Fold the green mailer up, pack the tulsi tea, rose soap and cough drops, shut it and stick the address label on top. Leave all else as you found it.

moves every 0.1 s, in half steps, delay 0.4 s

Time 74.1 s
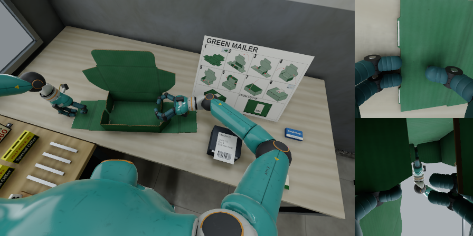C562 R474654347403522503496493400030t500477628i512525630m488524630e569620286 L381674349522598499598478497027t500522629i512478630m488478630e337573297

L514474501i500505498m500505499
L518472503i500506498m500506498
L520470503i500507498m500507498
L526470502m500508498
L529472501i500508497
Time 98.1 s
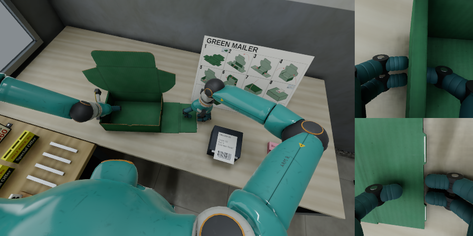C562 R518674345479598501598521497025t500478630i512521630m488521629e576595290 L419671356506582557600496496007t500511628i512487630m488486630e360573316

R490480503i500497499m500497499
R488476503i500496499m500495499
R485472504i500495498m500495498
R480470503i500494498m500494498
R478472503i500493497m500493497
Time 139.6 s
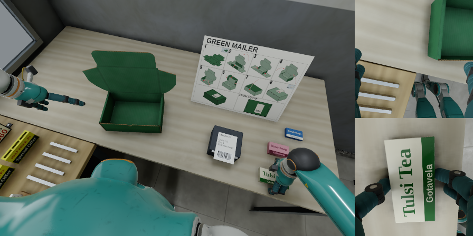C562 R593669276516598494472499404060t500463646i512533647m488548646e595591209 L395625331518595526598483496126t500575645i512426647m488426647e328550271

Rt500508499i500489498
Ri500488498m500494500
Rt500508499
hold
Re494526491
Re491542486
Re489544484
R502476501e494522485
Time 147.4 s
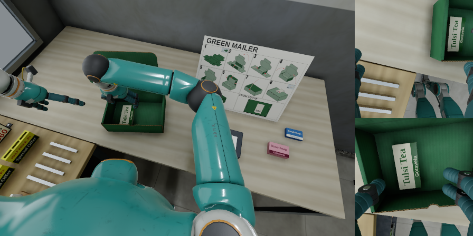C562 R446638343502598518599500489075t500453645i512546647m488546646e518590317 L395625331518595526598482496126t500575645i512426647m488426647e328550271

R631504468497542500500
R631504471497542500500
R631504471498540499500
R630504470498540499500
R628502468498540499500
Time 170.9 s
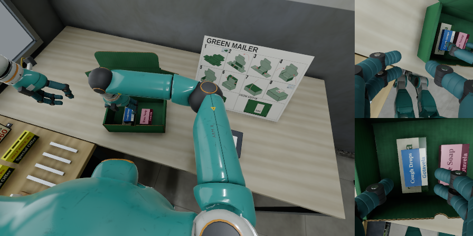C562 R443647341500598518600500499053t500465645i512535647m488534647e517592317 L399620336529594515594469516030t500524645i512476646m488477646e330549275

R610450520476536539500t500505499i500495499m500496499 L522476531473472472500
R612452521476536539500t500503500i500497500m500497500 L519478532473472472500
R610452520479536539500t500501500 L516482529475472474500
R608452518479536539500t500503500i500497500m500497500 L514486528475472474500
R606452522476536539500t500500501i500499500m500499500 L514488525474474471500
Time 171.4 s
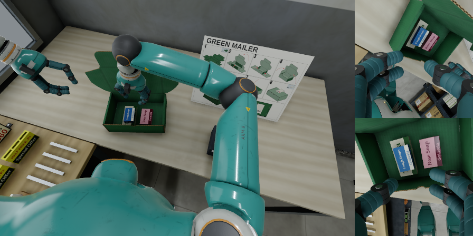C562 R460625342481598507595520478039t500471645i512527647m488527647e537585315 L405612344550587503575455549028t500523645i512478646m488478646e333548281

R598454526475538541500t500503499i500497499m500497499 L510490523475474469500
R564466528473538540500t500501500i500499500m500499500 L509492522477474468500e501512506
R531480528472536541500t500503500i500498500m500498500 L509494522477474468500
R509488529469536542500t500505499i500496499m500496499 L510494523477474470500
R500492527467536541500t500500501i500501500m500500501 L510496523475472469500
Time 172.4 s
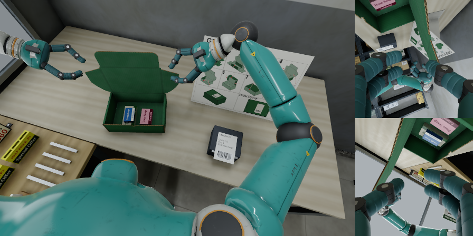C562 R495606355419558503525540412026t500478645i512521646m488522646e575597291 L413606358587548506512466593030t500524645i512477647m488478647e335554288

R485494526471534539500 L510496520477474470500
R491496516482522524500 L506498512486484482500
hold
hold
hold
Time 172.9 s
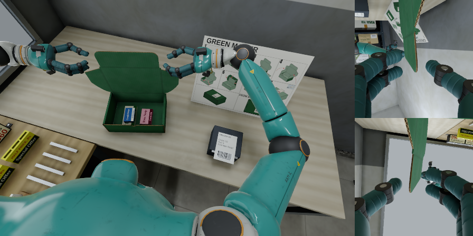C562 R490604363406526521481512403030t500476646i512523647m488523647e575609286 L416604365594525521481490598030t500524645i512477647m488478647e333560289

R500502500 L500500500
hold
hold
L500498500
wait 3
R477500500t500505500i500495500m500494500 L523500500t500495500i500505500m500505500
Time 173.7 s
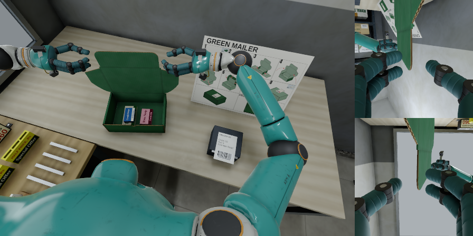C562 R490603365406521526474506404030t500476646i512523647m488523647e575612284 L417604366595521524476494597030t500524645i512477647m488478647e333561289

R454500501 L546502499501500498500
R447500501t500505500i500495500 L554502498t500495500i500505500m500505500
R452500501t500506498i500495498m500495498 L548502499t500497499i500502499m500503499
R470498500t500501500i500499500m500499500 L531500498t500491497i500507498m500507498
Lt500497499i500502499m500502499
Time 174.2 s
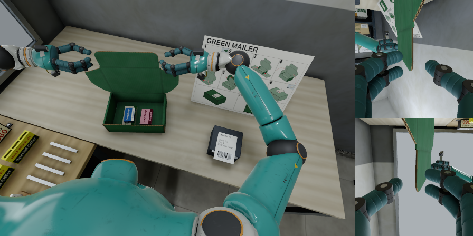C562 R486603365406521526474506404026t500478646i512521647m488521647e574612285 L420603365595521524476494597026t500522645i512479647m488479647e333561289

Rt500499501 Lt500494498i500505499m500505499
R500502500500498500500t500503500i500497500m500496500 Lt500492497i500507498m500507498
R500502500t500505500i500495500m500494500 Lt500485494i500512496m500512496
Rt500505500i500495500 Lt500484493i500514495m500514495
Rt500505500i500495500m500494500 Lt500486493i500512496m500513495
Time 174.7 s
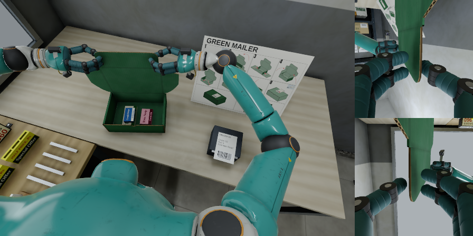C562 R478603365406521526474506404018t500482645i512517647m488517647e571612289 L428604365595520525476494597012t500514644i512485645m488486645e335562293

Rt500505500i500495500m500494500 Lt500486493m500513495
Rt500505500i500495500m500494499 Lt500485493
R502500501t500505500i500495500m500499499
Rt500500499i500495500 Lt500484492i500511495m500513494
Rt500505498i500496499m500494498 Li500512495
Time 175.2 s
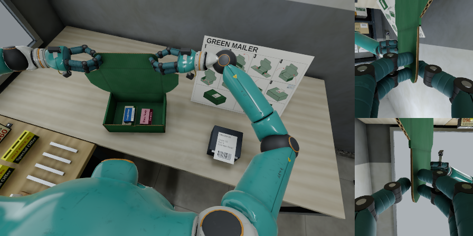C562 R478603365406521525475506403006t500488645i512512647m488511647e571612289 L428604365595520524476494597000t500508642i512492644m488492644e335562293

Rt500513493i500490495m500487495
Rt500522488i500485491m500482492
Rt500523487i500483491m500482492
hold
hold
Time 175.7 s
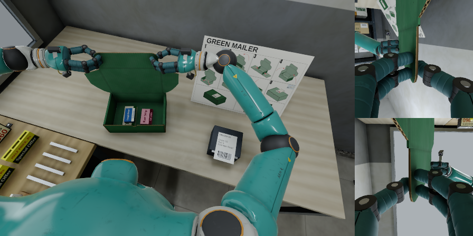C562 R478603365406521525475506403001t500490646i512508647m488508647e571612289 L428604365595521524476494597000t500507642i512492644m488492645e335562293

hold
hold
L499502502
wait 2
R502500491525496494500 L499504492524504508500e496500495
R502502481547492487500 L500504483548508513500
R501506478554490485500 L498508479556510515500
R500508480555488483500 L498510479556510515500i500514494m500512495
R499512482556488485500 L499514482556510515500
R500516483556488485500 L498518483558512516500e492512491
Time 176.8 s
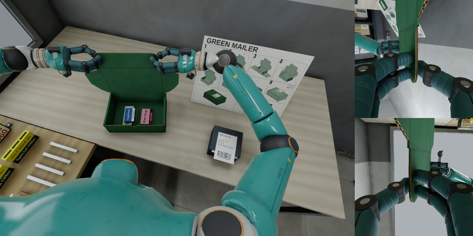C562 R478603364406521525477513404000t500492645i512507646m488506646e570613288 L428604365595521524478487597000t500507642i512492645m488492644e335562292

R500520483555488483500i500482490m500487493 L498522486558512516500e492510491
R499522484555488483500 L498524489555510516500
R500522487555488483500 L499524492555510516500
R500522490555488483500 L498524493558510516500
R499524492555488483500 L499524494558510516500
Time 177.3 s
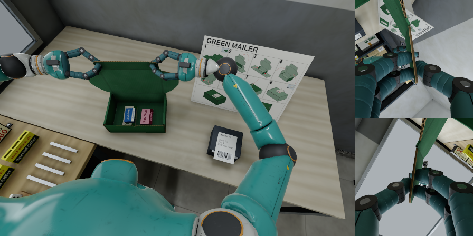C562 R478605359405520526492562422000t500492645i512508647m488504646e571619284 L428605359595520524493438578000t500508643i512491645m488494644e332565289

R499524494555488483500 L498524496558510516500
R501524496555488483500 L498524499556510515500
R501526498555490483500 L500524500556512515500
R499526502555490483500i500483491m500484492 L499522502556512515500i500514492
R500524503556488485500 L499520504556510515500e500516503
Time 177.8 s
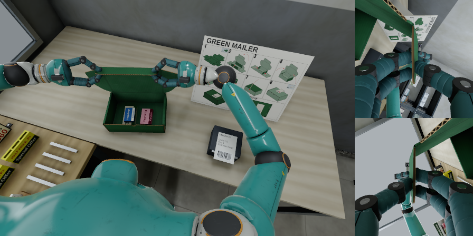C562 R478610355405520526510593464000t500492645i512507646m488505646e569625281 L428611355595521525511407536000t500507642i512492645m488494644e330570287

R501524506555488483500 L500520507556510515500
R501524508555488483500 L498518509555512516500
R502522511555488483500 L500516510555512516500t500486493i500516492
R502520511548490486500t500516492i500486493m500488494 L500514510550510513500t500489495i500513494m500509496
R499508504514496495500t500505498i500495498m500496498 L499502502513502502500t500497498i500505498m500503498
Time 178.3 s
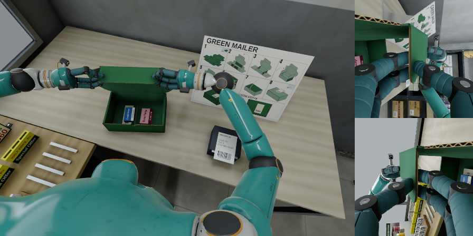C562 R478616355406520526525595517000t500493644i512508646m488506646e566631278 L428617355595520525525405482000t500506642i512491645m488493645e329577287

R500494497474504505500t500499500i500501500m500501500 L499490494473494492500t500501500i500501500m500500499
R500488493456508509500t500498500i500502500m500502500 L499482492456492489500i500501500m500501500
R500488493452510511500t500501500i500500499m500501500 L499484492454492488500i500501500m500500499
R502488494450510513500t500501499i500501500m500502500 L498484493454490488500t500501500i500500499m500499500
R506486495450510513500t500496499i500506500m500509500 L495486496452490487500t500508501i500494500m500491500
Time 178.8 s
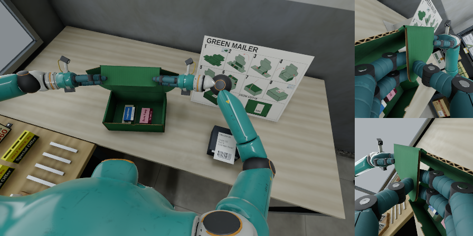C562 R478620357406520526531578554000t500492645i512509646m488506647e563634278 L428621357595521525531422446000t500506642i512490645m488492646e329582288

R508484496452510514500t500487499i500512501m500515500 L492484497452490487500t500515502i500489500m500486501e499472494
R514484498455510514500t500494499i500503500m500506500 L485484496456492489500t500509502i500494500m500493501
R543490499471506509500t500488499i500508500m500509500e518492486 L457490498475496494500t500510502i500493501m500492501
R570498500492500501500t500491500i500506500m500506500e520496480 L432500501494500498500t500505501
R566500505513490492500t500493500 L432502507512508507500
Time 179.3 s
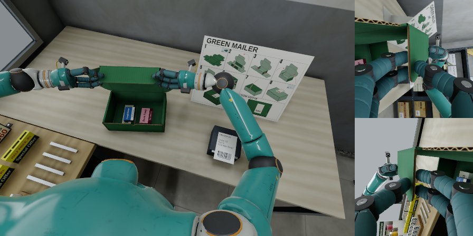C562 R479616355406521526525596514005t500487645i512511646m488509646e567630278 L427616355595521525524404486004t500510643i512487646m488489645e329577286

R547500510530480487500t500501501 L452502511529520514500
R529502514539472481500t500504501 L471504516541528518500
R519502514547466477500 L481502516546534522500
R515500514551464475500 L484500515549536524500
R514502515551464475500 L485502514552536524500
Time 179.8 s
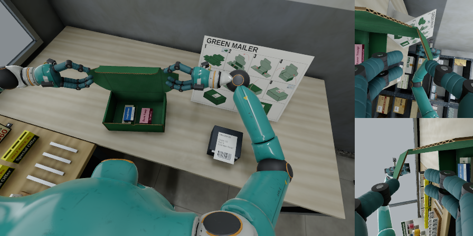C562 R491614355405522524522598497033t500472645i512522647m488522647e572627276 L415614355595522523521402503029t500523645i512478647m488478647e327571282

R515502516551466475500 L486502515550534523500
R515502516551466475500 L486502515550534523500e518492526
R514502515551464475500 L486502515552534524500
R512500514550464477500 L486502515551534525500
R513502512551464475500 L486502515549534524500
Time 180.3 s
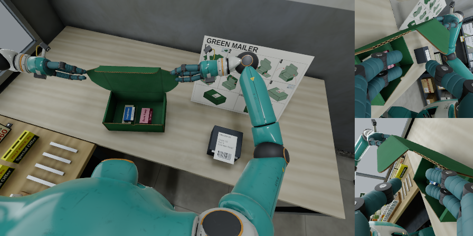C562 R497614358406534506533583545030t500476646i512523647m488523647e568620286 L409615359594535505533418454030t500524645i512477647m488477647e330573288

R515502514551466475500 L486500515550534523500
R514502515551466475500 L488500513550536523500
R512504514548466476500 L489502512548534523500
R502510511540472480500 L499512512540528520500
R491516508531478485500 L510518507529520514500
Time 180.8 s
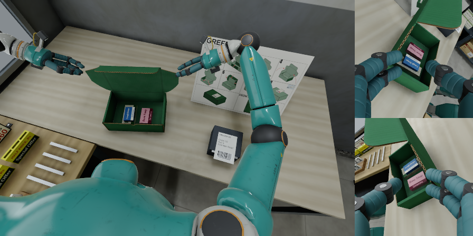C562 R502615362416554497525543587030t500476646i512523647m488523647e564611295 L405616363584554497524457413030t500524645i512477647m488477647e334571294

R492514504518488493500 L510514503517510508500
hold
L500500500
hold
R497504500t500505500i500496500m500496500 L503502502t500497501i500505500m500505500
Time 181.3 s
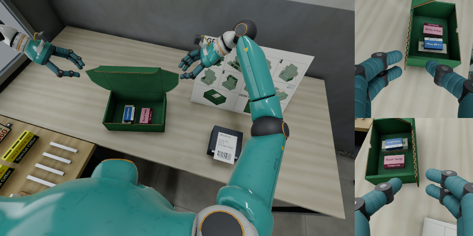C562 R503618365428570500502503600030t500476646i512523647m488523647e562606299 L403619366572570499501498400030t500524645i512477647m488477647e336570296

R484516501i500495500m500495500 L515514504500502500500t500496501i500506500e509500512
R470528500498502499500t500505500i500495500m500495500 L527528508t500495500m500505500
R466534499498504499500t500503499i500498499m500498499 L533534509497502500500t500496499i500503499m500503499
R467530501t500509497i500493498m500493498 L531532508497502500500t500491497i500507498m500507498
R482518501t500503499i500498499m500498499 L518520506500502500500t500499500i500501500m500501500
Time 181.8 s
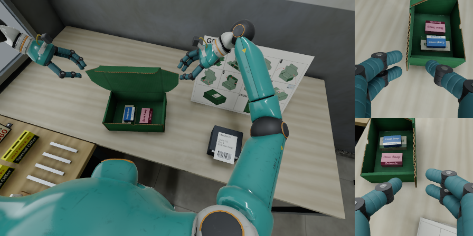C562 R503619366429570501501500600029t500477646i512523647m488523647e562606299 L404619366571571500500501400029t500523645i512478647m488478647e336570296

R494506501t500506498i500495499m500495499
Rt500496501i500502501m500502501 Li500497501
Rt500500501i500499501m500499501 L501500498t500497500i500503500m500503500
Rt500501502i500498501m500498501 Li500505500m500505500
Lt500495500
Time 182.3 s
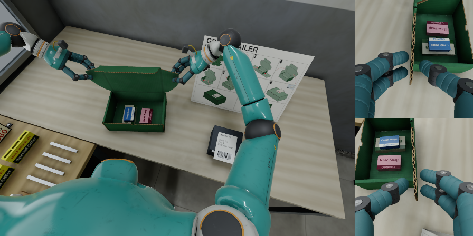C562 R495626366430571501502501600012t500486644i512515645m488515645e560610299 L411627368571571498497500400012t500515644i512486646m488485646e340573301

Rt500504500i500496500m500496500 Lt500496500i500505500m500504500
Rt500505500i500496500m500496500 Lt500496500i500505500m500505500
Rt500505500i500496500m500496500 Lt500496500i500505500
Rt500504500i500496500m500496500 Lt500496500i500500499m500505500
Rt500504500i500495500m500496500 Lt500496501i500499500m500505500
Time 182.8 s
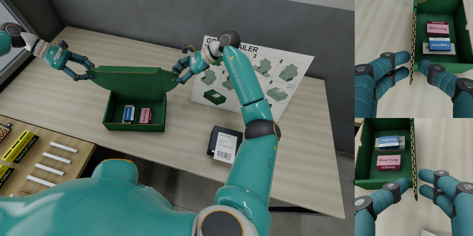C562 R495626366429571501502501600010t500486645i512514646m488514646e560610299 L411627368571571498497500400009t500514645i512488647m488487646e340573301

Rt500499500i500495500m500501500 Lt500497498i500505498m500503498
Rt500505497i500497498m500497498 Lt500488494i500512496m500510495
Rt500514493i500491495m500490495 Lt500481488i500518492m500516491
R498500499t500522488i500486492m500484493 Lt500479487i500517492m500517491
Rt500522488i500484492m500484493 Lt500479488
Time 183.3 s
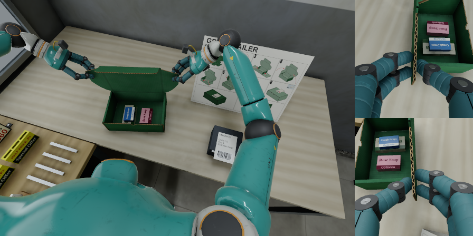C562 R495626366429571501502500600000t500491646i512509647m488509647e560610299 L411626368571571498497500400001t500509646i512491647m488492647e340573301

Rm500484492
Ri500484492
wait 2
R501500496500522500500 L499500494500478500500
R500500487500544500500 L500500487500456500500
R498500479500552500500e539534451 L501500478499448502500
R497500478500552500500 L501502478499448502500
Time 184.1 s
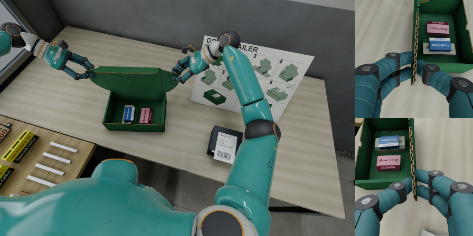C562 R495626366429571501502500600000t500494645i512508646m488508646e560610299 L411627368571571498497500400000t500508644i512493646m488493646e340573301

R494500478500552500500 L506502479500448500500
R491502478499550502500m500481491 L507504478498448499500e489454467
R488500479499544502500 L510504477498456499500m500520490e497456478
R489500482499536502500 L510504480498464499500e501470488
R488500486499532502500 L510504483498468499500e500482493
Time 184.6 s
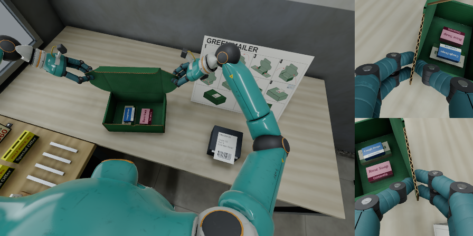C562 R495626363435571526537500593000t500494645i512507646m488510646e568616289 L411627365566571523532501405000t500507644i512495646m488492646e333568291

R485502486499532502500 L512504484497468500500e502498501
R481502486499534502500 L515504484497464500500e501512506
R481502486499536502500 L516504485498462499500e502522514
R475500486498542499500e462512521 L520504487500458500500e511522528
R471502489498548499500e446510532 L524504488499452502500
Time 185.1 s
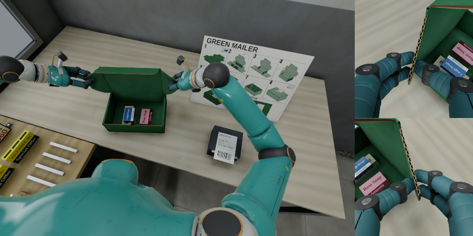C562 R493626358450571549570500572000t500494644i512507646m488511646e571620284 L413626360553570547565501424000t500507644i512495646m488491646e331558285

R467502491499550502500t500518489m500479490e437506541 L529504491498448499500
R467506491499552502500e441492553 L530506493498446499500
R469502495497552500500e441468563 L529504494500446500500
R468502499497552500500e436456562 L530504500500446500500
R470502503498552499500m500482491e427462555 L529504501499448502500
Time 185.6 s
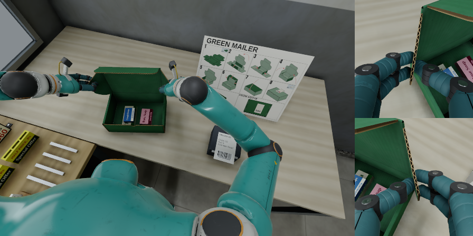C562 R488626354471571565591499541000t500495644i512508646m488510646e563623289 L417626356533571563588500453000t500507644i512494646m488492646e333562290

R470502503498548499500t500517491i500485493m500483493e431450553 L528504503499450502500t500483491i500515493m500517492
R487502500498518499500t500508496i500493497m500492497e491428536 L510504503499480502500t500492496i500507497m500508497
R512502501498478499500t500499500i500501500m500501500e565426503 L490504503499520502500t500501500i500500501m500499500
R524502501498456499500t500498500i500501500m500502500e599446471 L475504504499544502500t500502500i500499500m500498500
R527502500498448499500t500498500i500503500m500503500 L470504503499552502500t500502500i500497500m500497500
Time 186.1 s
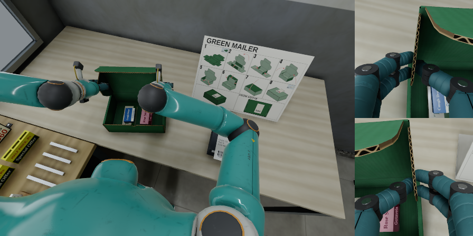C562 R481626353504571571600500494000t500494644i512508646m488509646e546616303 L424626354500570571600500500000t500507644i512494646m488492646e352566310

R528498503500446500500t500497500i500503500m500504500 L471500506500552500500t500503500i500497499m500496500
R526498505500448500500t500489500i500510500m500510500 L475500506500552500500t500510500i500489499m500490500
R527496508500448500500t500485501i500513500m500516500 L474498508499552502500t500514501i500486500m500484500
R527496508499448502500t500493501i500504500m500505500 L474496508499552502500t500506501i500495501m500493500
R528488503499454502500t500493500i500505500m500505500 L472488504498548499500t500507501i500494501m500494500e472474444
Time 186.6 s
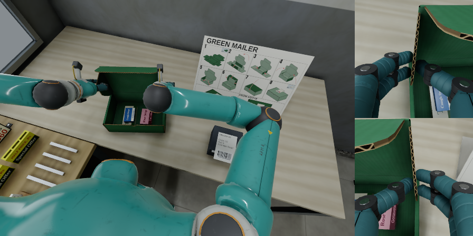C562 R484626353493571570599499510002t500492645i512510646m488511646e560601302 L422626355511571570599500484002t500509644i512491647m488490646e344566303

R530480497500462500500t500493500i500507500m500504500 L470478500501538498500t500507500i500493500m500495500e478470449
R532474494500468500500i500507500 L468474496501532498500
R530472497502468501500t500495500m500503500 L470474497500534500500m500497500
R523494502500466500500 L478492503499536502500t500502500
R518498509500466500500 L484496508500536500500
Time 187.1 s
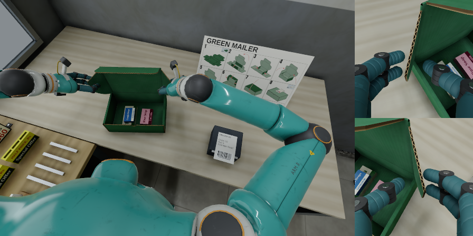C562 R490625354462571559584500555025t500479646i512520646m488523646e579594287 L415626356541572556581500441025t500521645i512480647m488477646e331561285

R516502512500462500500 L487502510500538500500
R515506516501454498500e500506503 L488506516500546500500e504528525
R516510519501448498500e482522524 L488510519500552500500
R513512522500446500500 L489512522500554500500
R512514524500446500500 L489510524503554500500
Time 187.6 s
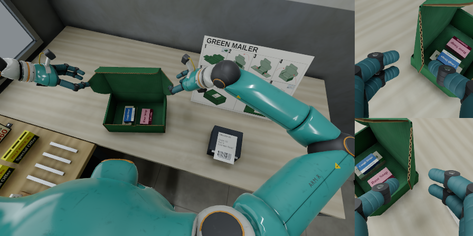C562 R497621353445571544563500578037t500472645i512527646m488527647e585588279 L408621356557571541559500419037t500528645i512473646m488473646e328558278

R510514523500446500500 L490512523503554500500
R505512524500452500500 L496512525501550498500
R490508527501464498500 L514508528500536500500
R481506526501478498500 L521506526502522501500e537528547
R486502515 L512502514502510501500e518518523
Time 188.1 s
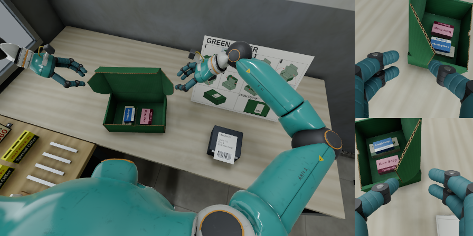C562 R501623358431571515521500598038t500472645i512527646m488527647e580594286 L405624361570571511516500401037t500528645i512473646m488473646e331566289

Le504508505
hold
hold
R480504500500498500500 L520502493499498502500
R458504499500496500500 L542500487500496500500
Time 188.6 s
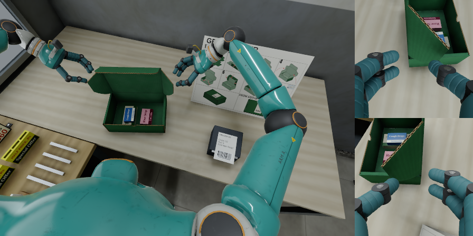C562 R499625364429571494492501600038t500472645i512527646m488527647e568595298 L407626366570570491487500401037t500528645i512473646m488473646e341574302

R449502495 L550500487
R452502491 L548504489500498500500
R454506485 L549506484
R458512479 L544510478
R467518471502500501500 L534516471
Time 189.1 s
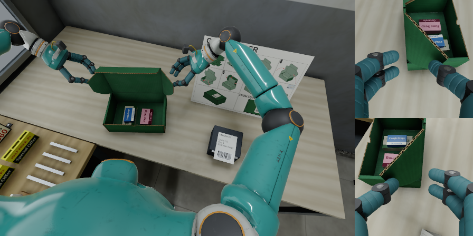C562 R495625363430571493491500600038t500472645i512527646m488527647e566596300 L412626365570571492488500401037t500528645i512473646m488473646e341574302

R476522465504500501500 L525522466503500500500
R486526462506500499500 L515526464506500499500e485496484
R493528460510500500500 L505530459509500502500
R503534460522500501500 L498534459522500501500t500501501
R507536460534500501500 L493538460533500499500
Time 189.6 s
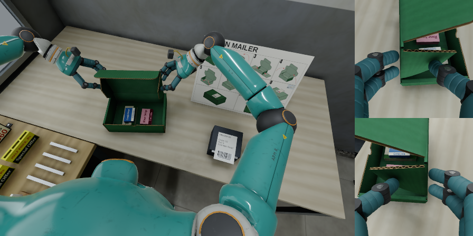C562 R483628358430571493491500600038t500472645i512527646m488527647e564598300 L423628359570571492489500401037t500528645i512473646m488473646e341574303

R509538462538500499500m500497500 L490538463540498500500m500503500
R508538466540502500500t500503500i500498500e545510443 L491540466540498500500t500499500m500504500
R504542471540502500500t500506499i500496499m500494499 L494544471540500500500
R501542476537500500500 L498544476538500499500t500498499m500506499
R498528486523498500500t500505499i500496499m500495499 L501528486524500498500t500497499m500506499
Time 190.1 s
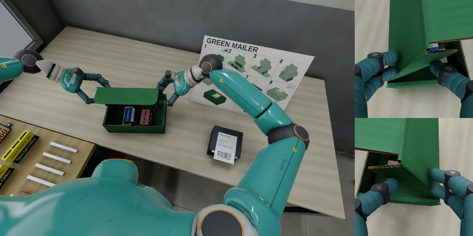C562 R482636348430571506490482598040t500471646i512527646m488530647e574603290 L424636349570571504488517402041t500530646i512473646m488470647e334574294

Lm500507499
Rt500501499i500499500m500496499
Rm500497500 L502502501499500502500t500497499m500507499
R499502502t500499500i500501500m500498500 L502502501m500507499
hold
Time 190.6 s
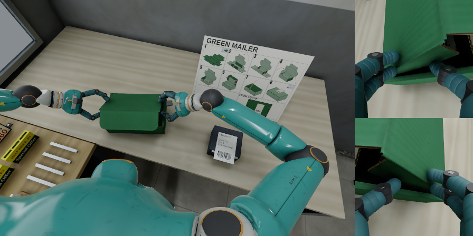C562 R483645341430565529491451587034t500475645i512524646m488529647e582607277 L423645342571565528489549413040t500529646i512473646m488470647e328574285

Rt500498501m500499500 L499498502t500503500i500495500m500502499
L483478500t500511500i500489500m500495499
L468454496496500502500t500506500i500496500m500499499
L469444485482494511500t500513500i500491500m500489500
Ri500501501 L480448473468488523500t500509500i500493500m500489501
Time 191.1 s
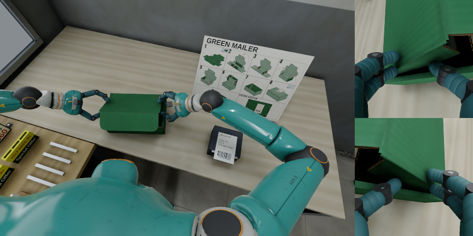C562 R483645341430565529490451586034t500475645i512525646m488528647e582607277 L423646342570565528489550414039t500528645i512473646m488471647e328574285

L487450468460484530500t500506500
Rt500499500 L488452466459482532500m500495500
Rm500499500 L492454467459484532500e523468530
L505460469460484530500
L541474475472490521500
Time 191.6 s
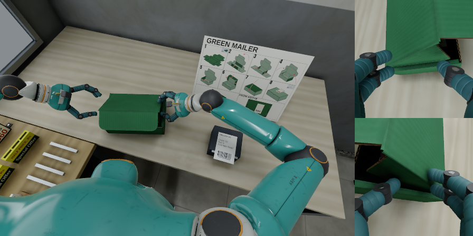C562 R483645341430565529490451587036t500474645i512526646m488529647e582607277 L417635339563574522489537408060t500541645i512463647m488464646e327566280

L575490483484496511500
L594502490495498504500
L602508496e568500576
L608510498e577500575
R503500500t500502499i500498499m500497499 L601512498498500499500e580504567
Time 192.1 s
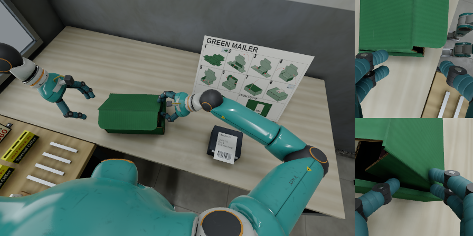C562 R483645342430565529490451587038t500473645i512527647m488529647e582607278 L418624330539592500498501400066t500543645i512460646m488459646e334559289

R510488500t500505499i500495499m500494499 L569518501496500499500
R520476500m500495499 L534524505490500500500
R523470500 L515526506488500499500
R520474503497504500500t500503500i500495499m500497500 L512524507490500500500
R512484524480518503500t500504499i500496499m500496499 L508516503493500500500
